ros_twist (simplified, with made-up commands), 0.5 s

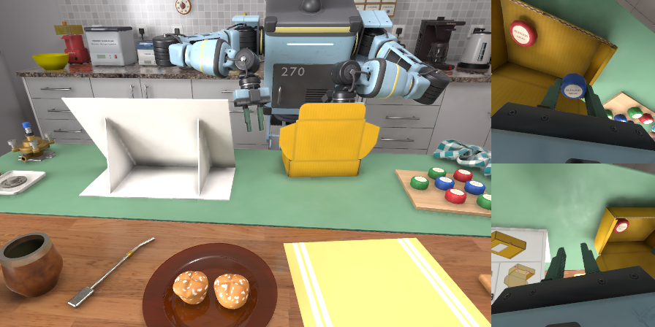R 459 -192 127, 36 14 -92, -35 94 1, 30. L 489 83 94, 20 6 -98, -22 98 1, 43. Base. Camera 1360 -161 442, -89 -6 -44, -7 100 0

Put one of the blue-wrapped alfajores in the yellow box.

right_twist: {linear: {x: 0.000, y: 0.000, z: 0.000}, angular: {x: 0.00, y: 0.00, z: 0.00}}
right_gripper: {position: 0.030}
left_twist: {linear: {x: 0.048, y: -0.198, z: -0.007}, angular: {x: 0.00, y: 0.00, z: -0.22}}
left_gripper: {position: 0.042}
cmd_vel: {linear: {x: 0.000, y: 0.000}, angular: {z: 0.000}}
